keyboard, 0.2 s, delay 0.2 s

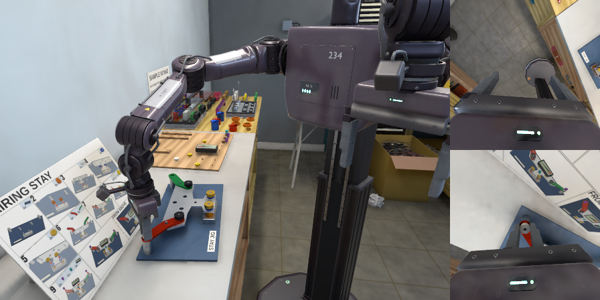R -220 504 640, -1 100 0, -52 0 85, 21. L 228 193 374, 0 100 0, -67 0 74, 110. Base. Camera 1441, -1 39 92, 100 2 0

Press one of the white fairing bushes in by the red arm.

R> f7 x21
